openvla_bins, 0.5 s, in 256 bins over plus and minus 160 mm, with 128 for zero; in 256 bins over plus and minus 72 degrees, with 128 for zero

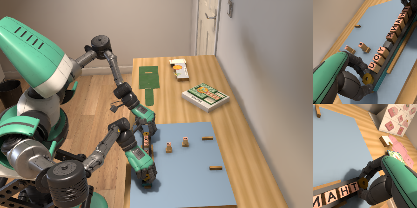R -36 274 1090, 6 83 55, 72 34 -60, 20, tips 14 28 124, 24 63 125, 6 63 126, -10 42 56, -22 42 51. L -44 132 1297, 9 83 55, -88 -20 44, 19, tips 15 -29 124, 24 -64 125, 6 -61 125, -10 -42 56, -22 -42 51. Base. Camera 899, -3 -82 -56

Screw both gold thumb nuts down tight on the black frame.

129 128 128 126 76 92 68 126 118 130 129 135 130 128 136 131 128 128 128 128 128 128 127 128 128 124 76 93 69 127 139 130 129 121 129 128 121 129 128 128 128 128 128 128 128 128 128
